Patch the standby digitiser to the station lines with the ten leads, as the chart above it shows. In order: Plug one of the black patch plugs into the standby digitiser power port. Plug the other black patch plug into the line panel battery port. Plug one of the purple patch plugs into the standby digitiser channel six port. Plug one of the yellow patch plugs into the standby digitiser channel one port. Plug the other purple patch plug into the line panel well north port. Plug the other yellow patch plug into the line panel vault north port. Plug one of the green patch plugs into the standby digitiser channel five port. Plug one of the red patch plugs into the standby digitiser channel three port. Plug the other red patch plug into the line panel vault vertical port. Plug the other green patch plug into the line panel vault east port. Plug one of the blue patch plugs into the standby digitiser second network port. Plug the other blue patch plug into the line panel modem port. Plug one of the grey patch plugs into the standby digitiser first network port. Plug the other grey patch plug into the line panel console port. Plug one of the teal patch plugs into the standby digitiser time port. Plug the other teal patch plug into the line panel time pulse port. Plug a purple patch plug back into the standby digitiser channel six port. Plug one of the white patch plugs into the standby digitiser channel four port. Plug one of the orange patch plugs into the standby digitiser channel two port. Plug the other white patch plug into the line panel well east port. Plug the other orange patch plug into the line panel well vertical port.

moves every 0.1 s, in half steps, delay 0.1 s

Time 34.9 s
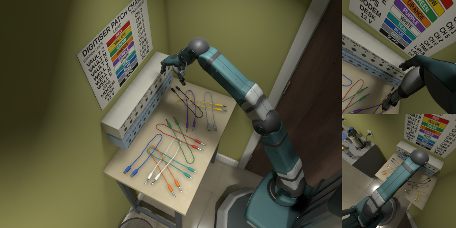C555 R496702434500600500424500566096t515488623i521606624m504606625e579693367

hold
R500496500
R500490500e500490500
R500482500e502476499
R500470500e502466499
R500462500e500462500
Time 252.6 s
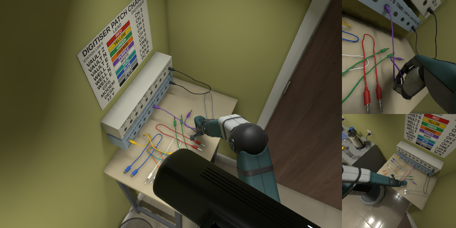C555 R526777409500600500478500598000t518540610i519555612m507545565e547655328

Rt496464509m499500506
Rt493466503i498515503m500501505
R504508493t492468500
R505512489t488472497i500503500
R504514486t484475496
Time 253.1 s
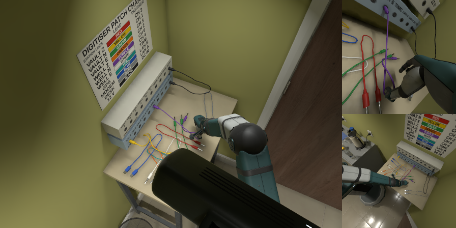C555 R525776410500600500479500598041t527510621i515588623m506544574e547655328

R504514486t480479496
R504514486t481482495
R502516484t482485495
R500516484t483484495
R500516484t483487496
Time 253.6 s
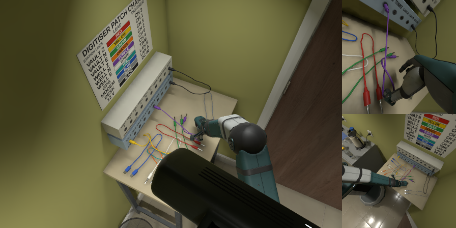C555 R526778409499600500480500598044t526507618i515588622m507544574e547655329

R500516484t482486497
R501516482t483488498
R500516484t484484498
R498516483t484486499
R498516483t485484499
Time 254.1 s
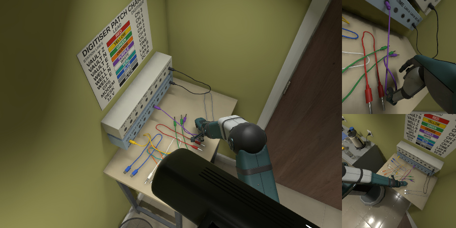C555 R526780408499600500480500598040t522511617i515588622m507544574e547656329

R501516482t485485499
R503512480t486483499
R504508476
R505508474t487483498
R505508472t486483499
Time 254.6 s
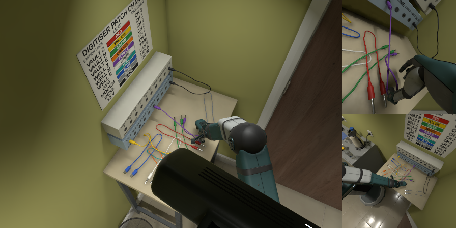C555 R527781406500600500480500598036t521514617i515588622m507544574e548656329

R505508472
R505504472
R504488476
R503474480
R502466484
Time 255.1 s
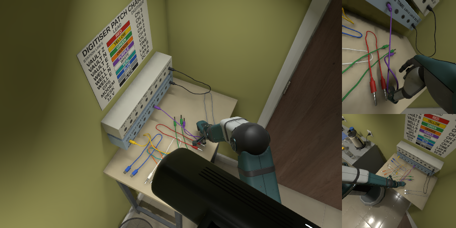C555 R528777403500600500480500598035t520515617i515588622m507544574e548653327

R501464490
R497464512
R492464537500498500500
R487464548t490486498
R487464550
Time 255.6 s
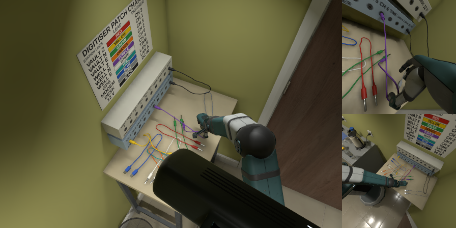C555 R528767408500600500480500598048t511503617i515588622m507544574e549648323

R490474532t498492499
Rt501498500
R498498501500500500500t506506504
R500500500t507509505
Rt505508505
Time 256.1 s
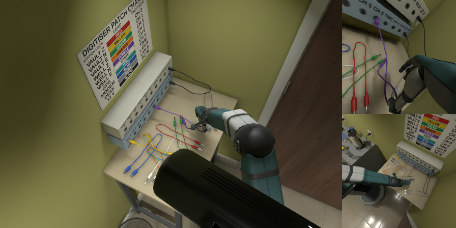C555 R527763413500600499479501598053t511498618i515588622m507544574e549649324

Rt501506502
Rt502504500
Rt501501500
R502500501
hold
